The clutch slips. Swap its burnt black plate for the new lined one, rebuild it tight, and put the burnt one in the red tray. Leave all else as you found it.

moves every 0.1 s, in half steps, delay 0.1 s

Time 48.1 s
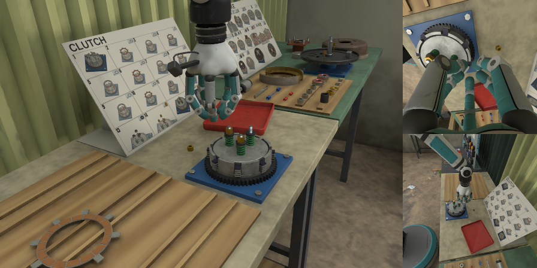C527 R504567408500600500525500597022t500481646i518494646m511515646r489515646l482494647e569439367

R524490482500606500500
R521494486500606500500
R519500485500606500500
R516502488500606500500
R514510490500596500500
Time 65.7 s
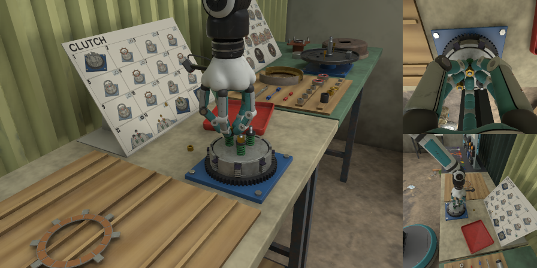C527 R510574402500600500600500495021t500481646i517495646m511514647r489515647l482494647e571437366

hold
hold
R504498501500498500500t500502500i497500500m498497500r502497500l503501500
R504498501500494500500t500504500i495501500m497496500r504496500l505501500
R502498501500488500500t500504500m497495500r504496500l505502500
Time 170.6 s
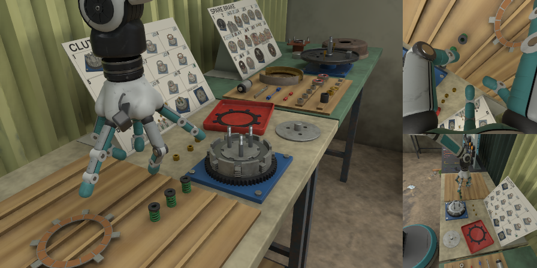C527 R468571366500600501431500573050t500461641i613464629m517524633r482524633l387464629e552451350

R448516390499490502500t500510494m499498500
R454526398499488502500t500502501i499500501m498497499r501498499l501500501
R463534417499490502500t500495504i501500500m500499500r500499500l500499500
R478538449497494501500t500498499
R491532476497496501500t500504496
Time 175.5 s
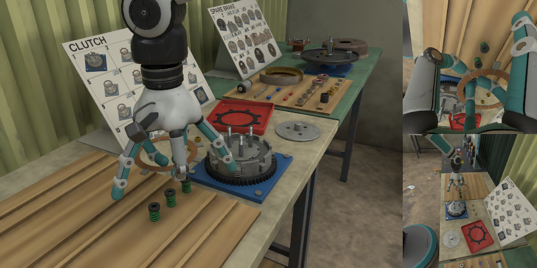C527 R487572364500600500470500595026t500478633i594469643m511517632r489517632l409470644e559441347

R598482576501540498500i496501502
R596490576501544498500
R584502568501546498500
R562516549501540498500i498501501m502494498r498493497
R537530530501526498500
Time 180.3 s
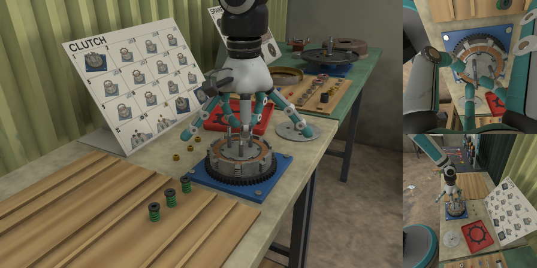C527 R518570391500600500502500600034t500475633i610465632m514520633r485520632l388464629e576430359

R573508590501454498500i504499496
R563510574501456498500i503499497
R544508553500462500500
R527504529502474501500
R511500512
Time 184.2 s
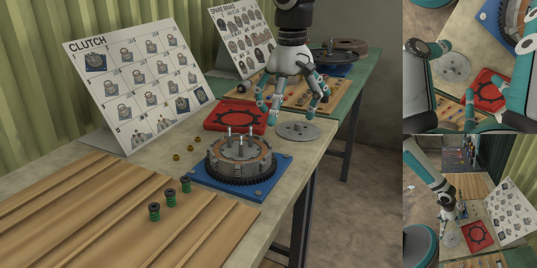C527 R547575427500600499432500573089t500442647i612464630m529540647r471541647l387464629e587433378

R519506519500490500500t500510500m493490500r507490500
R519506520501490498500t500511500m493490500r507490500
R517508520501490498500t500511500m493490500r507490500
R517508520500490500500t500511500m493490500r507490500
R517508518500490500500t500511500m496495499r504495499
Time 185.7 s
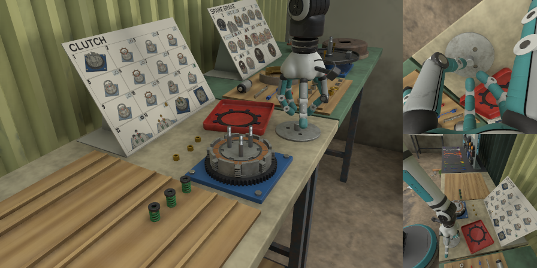C527 R558583441500600500413500549027t500477646i610464632m512516646r487517646l388464630e590439388

R501500498t500509496i498501502m495494497r505493496l505501504
R503514499500504500500t500500501i504499496m501502501r499501501l499499499
R503528499500506500500i504499496m503504502
R503536499
R501536498500502500500i504499496
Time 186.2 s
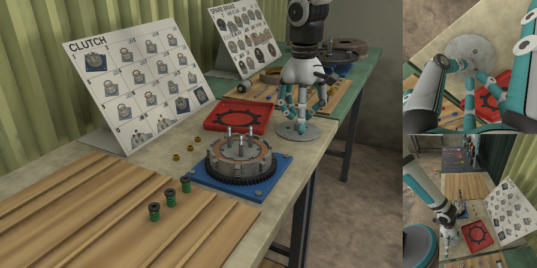C527 R558587441500600500414500551025t500479646i610465632m512516646r488517646l388463630e590441390

R501528498i502499498
R503518499
R503508499
Ri504499496
hold
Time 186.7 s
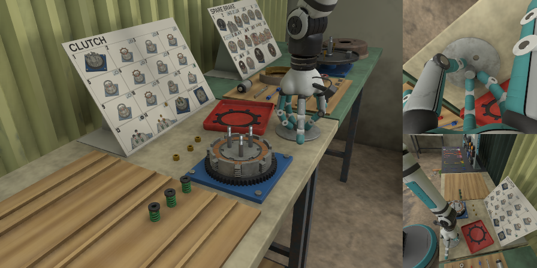C527 R558593441500600500415501552028t500478647i610465632m513518646r487517647l387463629e588445393

hold
Rt500504500m498498500r502497500
Rt500505500m497496500r503496500
Rt500505500r503496500
Rt500505500m497496500r504495500
Rt500505500m497496500r503495500
Rt500501500m497496500r501499499
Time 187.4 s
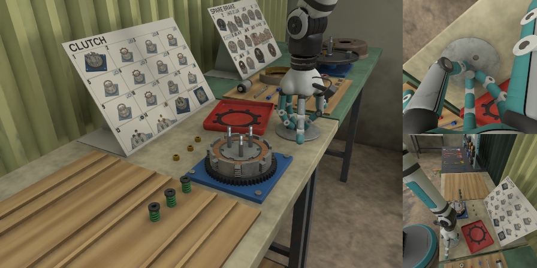C527 R558593441500600500414500552017t500484647i610465632m510514647r490513648l387463629e588445393

Rt500506496i503499497m497496497r504495496l501500501
Rt500516490i500499499m492489492r509488491l504502504
Rt500520487i497501503m491487489r511485489l506502505
Rt500518489i495501504l506502505
R501488498i495502504m491487491l506502505
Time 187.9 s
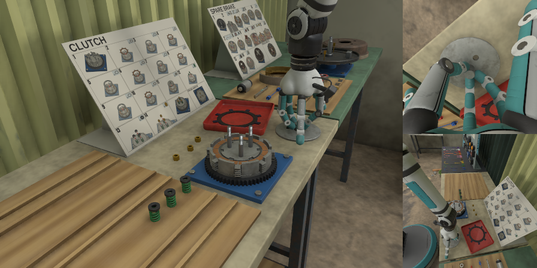C527 R558593441500600500415501552013t500486646i606465635m508512646r491512646l392465633e588445393

R497472497i495502504r510486490l506502505
R486450485i495502503l506502504
R469430465500502500500l506502504
R450420445t500520487i497501502m490486489r511484489l506502504
R435422432t500522485i495502503m488484488r512482487l507502504
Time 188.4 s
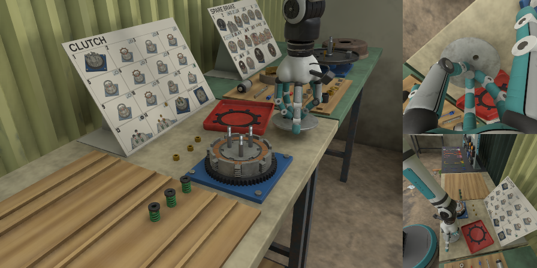C527 R553582436500600500415500553013t500486646i599468640m509512646r491512646l400468639e588439387

R428432423t500524483i494502503m487482486r514480485l507502504
R422438419499502502500i496501502l506502503
R420446419i496501502l505502503
R419454416i496501502
R417468416
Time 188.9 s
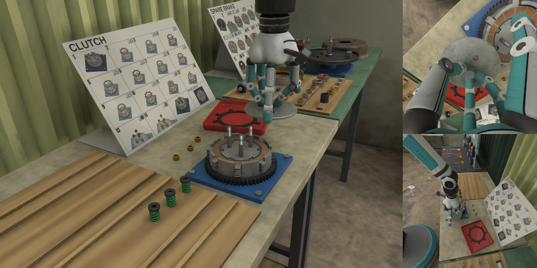C527 R533565415500600501415500553013t500486646i593470644m508512646r491512646l409471644e585429370

R419482418
R437500434500502500500
R462520459
R484524483
R497512495497500501500
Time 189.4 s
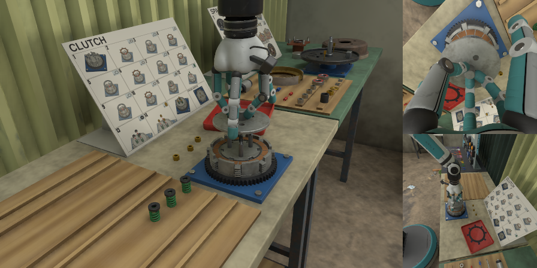C527 R516565399501600501416500554013t500486646i590471645m508512646r492512646l410471645e578429361

hold
hold
hold
R504502501
R503508503500502500500
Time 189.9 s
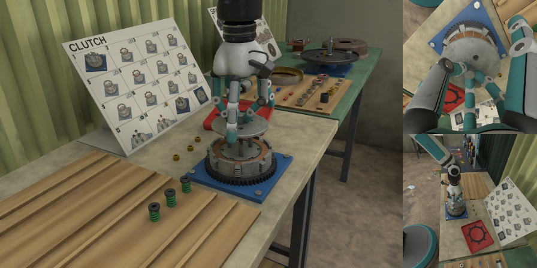C527 R516566399500600500416500554013t500486646i590471645m508512646r492512646l410471645e577430362

R504512501
R502514501
R502518501
R502524501
R504536501
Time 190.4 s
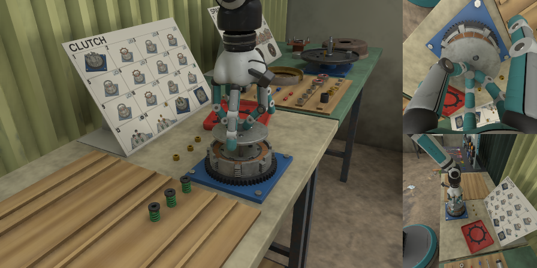C527 R516571399500600500417500555013t500486646i590471645m508512646r492512646l410471645e575432363

R502544501
R502538501
R502524501
R503510499
hold
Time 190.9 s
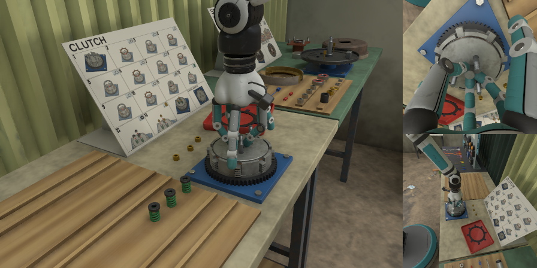C527 R516580399501600500416500555013t500486646i590471645m508512646r492512646l410471645e570437366

hold
Ri499500500r512480485
R504500501t500519488m490486490r510484489
Rt500507497m496495497r504494497
Rt500499500i501500500m500501500r500501500
R502500501
Rt500499499m500500499r500500499
Rm500500499r499500499
Rt500498500m502502500r498502500
Rt500493500i507498496m504506500r495506500l492497496
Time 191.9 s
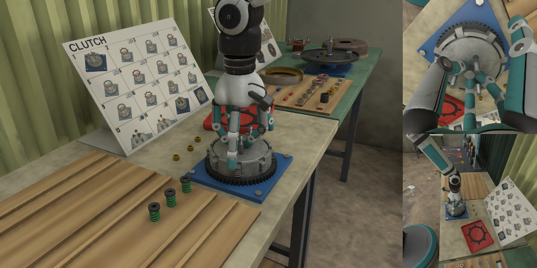C527 R516580399500600500416500555017t500483646i590471645m510513646r490513646l410471645e570438366

Rt500492500i513496492m504506500l487496492
Rt500495500i517494488r497504500l484495489
R502494501i514495490m501502501l486495490
R502482501t500501500i509497493l489496491
R502466501i506498495
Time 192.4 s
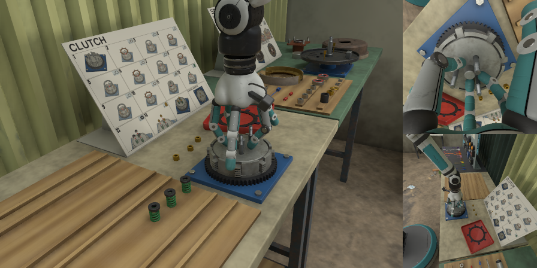C527 R516580399500600500416500555032t500476646i606466635m514519646r486519646l395466635e570438366

R503452499i504499497l496499497
R499444496500502500500
R478452476500504500500
R453468454500504500500
R432488435500504500500
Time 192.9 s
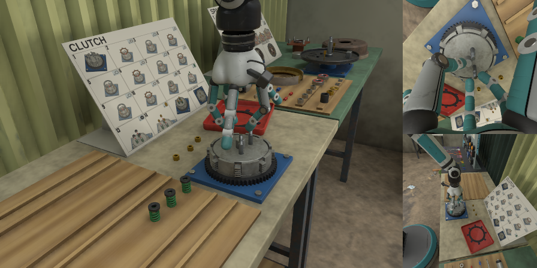C527 R514569397500600500417500556031t500477646i613463629m514519647r486519646l387463629e574432362

R421500425500506500500
R420510421
R419514423499504502500
R421520423499504502500
R423526426499504502500
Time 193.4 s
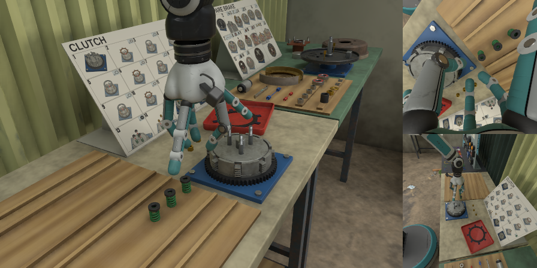C527 R493569378501600501420500560031t500477646i613464629m514519647r486519646l387464629e564438353

R429532432497504501500
R439534441497506501500
R458534460
R478528476499502502500
R494516492
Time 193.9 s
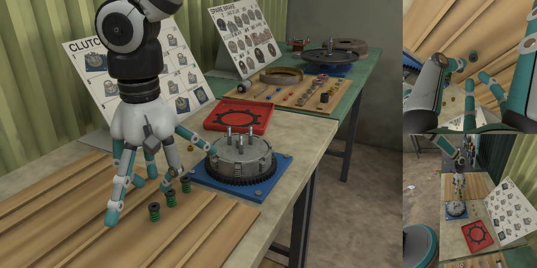C527 R475578361501600500422501563031t500477646i613464629m514519647r486519646l387464629e552450346

hold
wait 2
R502498501
hold
R502506501
R504522501
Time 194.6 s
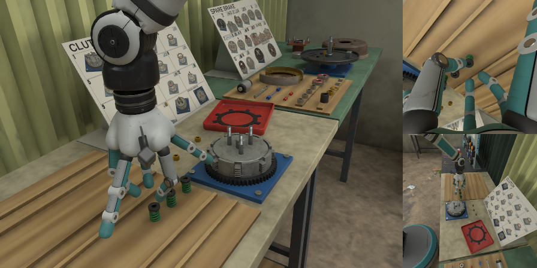C527 R474581360500600500422500563031t500477646i613464629m514519647r486519646l387464629e551452346

R506536502
R504540501
R504536501
R502526501
R504514499
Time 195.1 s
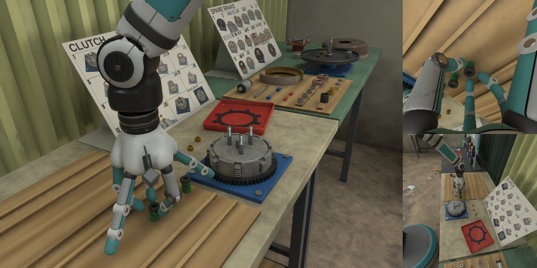C527 R474589360500600500422500563031t500477646i613464629m514519647r486519646l387464629e548457347

hold
R502498501
hold
hold
hold
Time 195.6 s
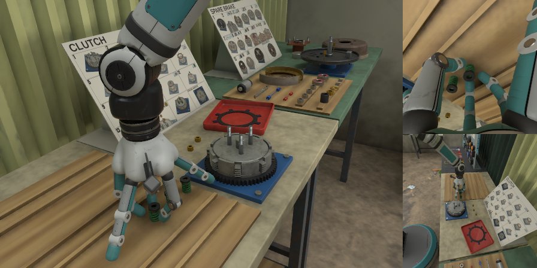C527 R474591360500600500422500563031t500477646i613464629m514519647r486519646l387464629e547458347

hold
R504498501
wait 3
Rt500502501m498497500r502498500
Rt500504501m497496500r503496500
Rt500504500m497495500
Rt500506500m497495500r503496500
Rt500505500m497495500r503496500
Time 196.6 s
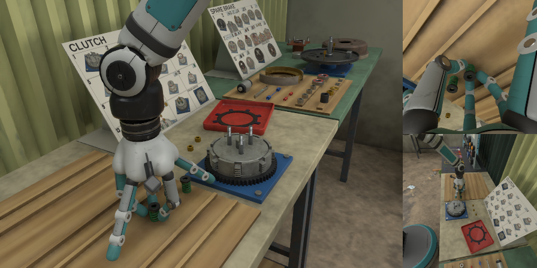C527 R474591360500600500422500563023t500481647i613464629m511515647r488516647l387464629e547458347

Rt500505500m497495500r503496500
Rt500506500m496495500r503496500
Rt500502499m499498499r501499499
Rt500505496i499500501m497496496r502497497l502500501
Rt500508495i496501504m495494495r504494496l505502504
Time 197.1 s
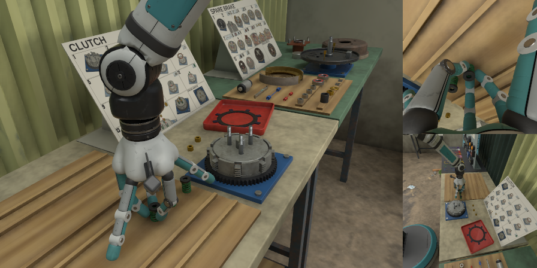C527 R474591360500600500422500563015t500485648i613464629m509512648r490513647l388464630e547458347

R503488503t500508495i493502506r504494496l506502505
R505470504500502500500i493502506m496495497l506502505
R519450514500512500500t500507496i494502505l506502505
R542434534500524500500i494502505l506502505
R563430555500532500500i494502504l506502504
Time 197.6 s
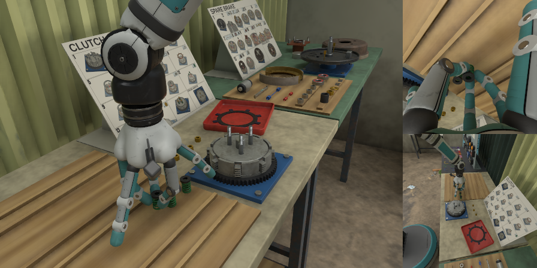C527 R477584362500600500426500568013t500486646i605466636m508511646r491513646l396466636e550454347

R577434570500534500500i496501503l506502504
R585442577500534500500l507502504
R589450578500532500500i497501502l507502504
R592458581501530498500i499500500l506502504
R593464583501532498500l505502503
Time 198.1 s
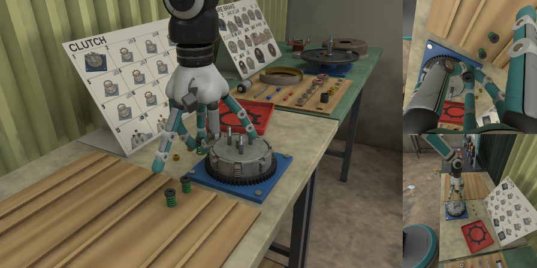C527 R498569381499600500450500587013t500486646i598468641m508511646r491513646l406469643e565437354

R592472581501534498500i499501501
R589482578501536498500i495502503l501500500
R574496565501534498500i496502502l501500500
R549512545500528500500i499500500l501500500
R526516523500518500500i499500500
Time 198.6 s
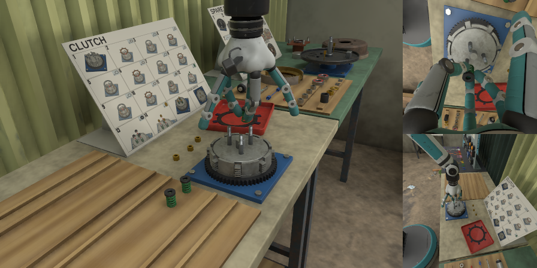C527 R520565400500600500479500598013t500486646i594470643m508511646r491513646l410471645e579429361

R512508508i496501502l501500500
R504500501
hold
hold
Ri498501501r504493496
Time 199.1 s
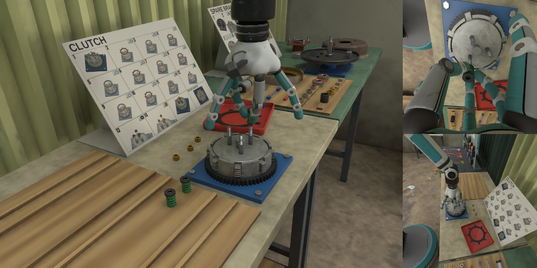C527 R522567402500600500484500599013t500486646i591470645m508511646r491513646l411471645e579429363

R502500501
R500504500
R498510499
R498516499
R500522500
R502526501
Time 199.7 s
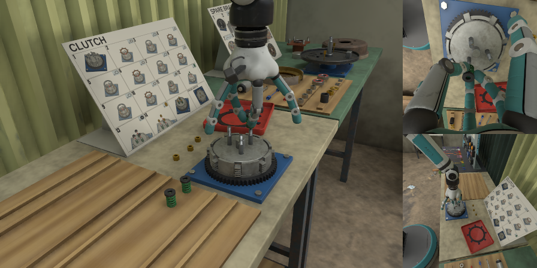C527 R521570402500600500484500599013t500486646i590471645m508511646r491513646l411471645e578430364

R504526501
R502522501
R502520501
R502522501
R502522501
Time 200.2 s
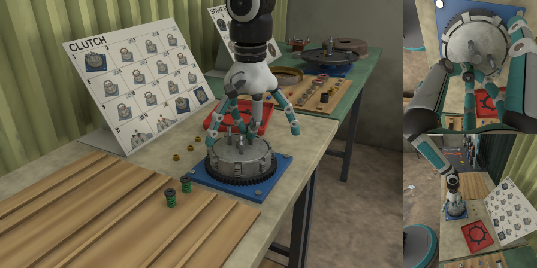C527 R521576402500600500484500599013t500486646i590471645m508511646r490513646l411471645e575434366

R503514499
R503504499
hold
hold
Rt500503498m498498498r502497498
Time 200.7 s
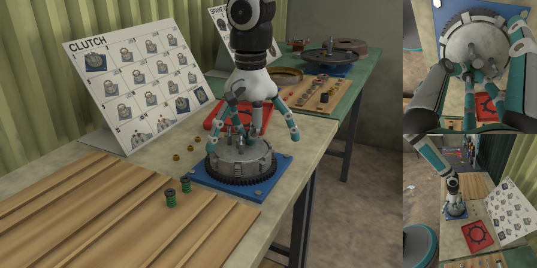C527 R521579402500600500484500599013t500486646i590471645m508511646r490513646l411471645e573436367

Rt500501500m499500500r500499500
Rt500499500m500501500r500501500
Rm501501500r499501500
hold
Rt500499500m501501500r499501500
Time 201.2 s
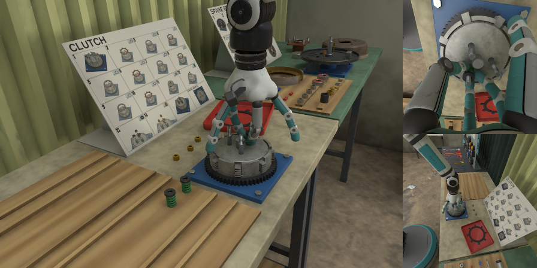C527 R521579402500600500484500599016t500484647i590471645m509513647r490514647l411471645e573436367

Rt500495500i502499499m503504500r497504500l498500499
Rt500492500i512496493m505506500r496506500l489496494
Rt500494500i514495491r497504500l484495491
Ri514495491r499502500l487496492
Ri512496491l488496491
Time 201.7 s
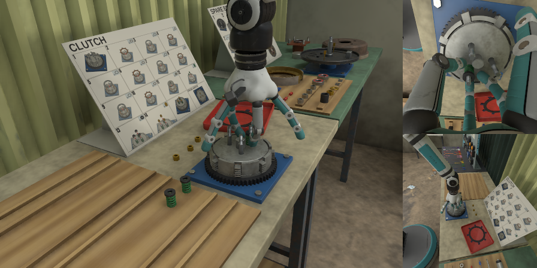C527 R521579402500600500484500599030t500477647i601467639m513518647r486519646l399467638e573436367

Ri509497493l491497493
R502490501i505499495l493498494
R502472501
R502454501i503499497
R499442497500502500500
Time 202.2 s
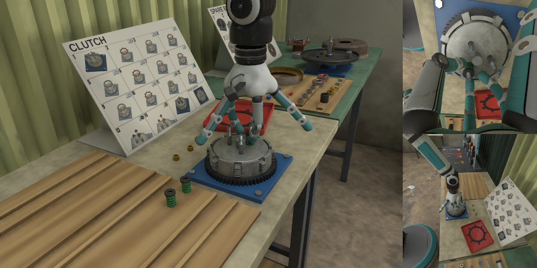C527 R521576402500600500484500599031t500477647i609465633m514519647r486519646l388464630e574434366

R479448481500514500500
R447468454500532500500
R424494435501542498500i504499496
R412512427500540500500
R410524426499536502500
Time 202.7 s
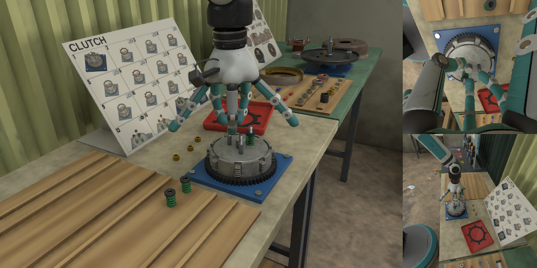C527 R509568392500600501508499600031t500477647i611464631m514519647r486519646l388464630e574432360

R412530425499534502500
R416534428500534500500
R420536433499536502500
R437534445499534502500
R459528462499528502500
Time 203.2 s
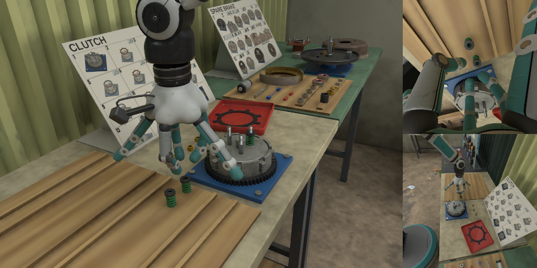C527 R485577373501600501539499592031t500477647i611464631m514519647r486519646l388464630e558444353

R479518481499518502500
R492508493
hold
hold
hold
R503514503
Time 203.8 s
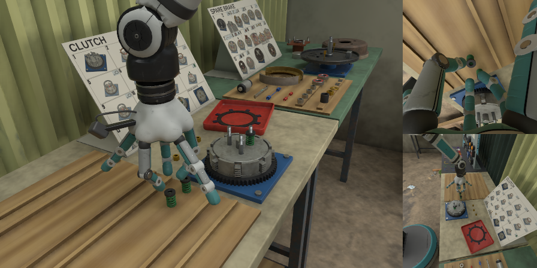C527 R480581369500600500549499587031t500477647i611464631m514519647r486519646l388464630e554449350

R503530505
R503540505
R501538503
R502532501
R502520501499500502500
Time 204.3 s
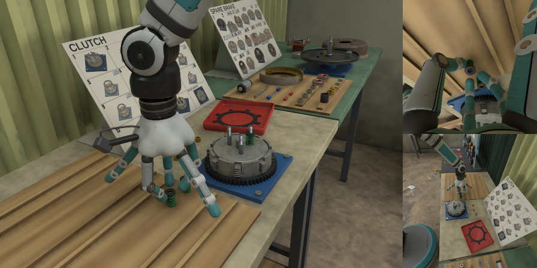C527 R481588370501600500549500587031t500477647i611464631m514519647r486519646l388464630e551454352

hold
R504500501
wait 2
Rt500502500i502499498m499499500r501499500
Rt500505500m497496500r503496500
hold
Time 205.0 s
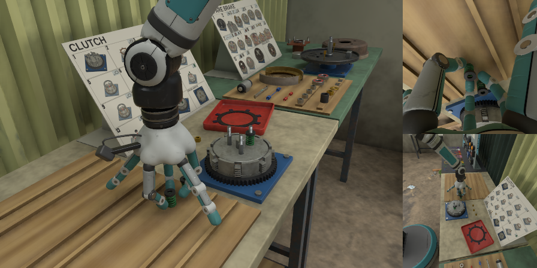C527 R481591370500600500549500587030t500477647i611464631m514519647r486519646l388464630e550455352

Rt500505500m497496500r503496500
Rt500505500m497496500r503496500
Rt500505500m497496500r503496500
Rt500505500m497495500r503496500
R502498501t500501499m499499499r501499499
